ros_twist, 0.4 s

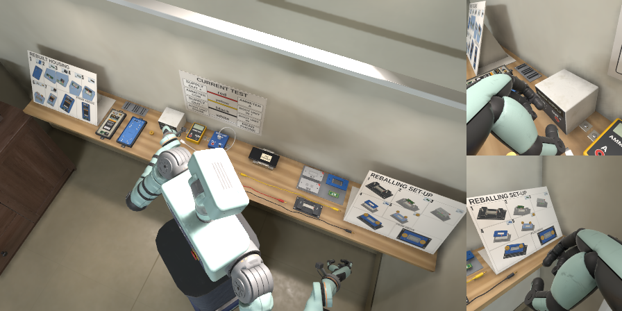R 344 -326 265, 39 57 -72, 85 -52 5, 10, tips 15 23 90, 15 56 92, 5 37 62. L 126 588 138, 55 20 -81, 34 -94 0, 14, tips 14 -21 91, 14 -58 92, 6 -36 62. Base. Camera -142 -327 1592, 27 39 -88, 84 -54 1

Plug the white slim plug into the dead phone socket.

right_twist: {linear: {x: 0.001, y: -0.003, z: -0.001}, angular: {x: 0.00, y: -0.01, z: 0.00}}
right_gripper: {position: 0.011}
right_thumb: {thumb_x: 0.000, thumb_y: 0.000, thumb_z: 0.000}
right_index: {index_x: 0.000, index_y: 0.000, index_z: 0.000}
right_middle: {middle_x: 0.000, middle_y: 0.000, middle_z: 0.000}
left_twist: {linear: {x: 0.028, y: 0.006, z: -0.054}, angular: {x: 0.00, y: 0.00, z: 0.00}}
left_gripper: {position: 0.015}
left_thumb: {thumb_x: 0.000, thumb_y: 0.003, thumb_z: 0.000}
left_index: {index_x: 0.000, index_y: 0.000, index_z: 0.000}
left_middle: {middle_x: 0.000, middle_y: 0.000, middle_z: 0.000}
cmd_vel: {linear: {x: 0.000, y: 0.000}, angular: {z: 0.000}}
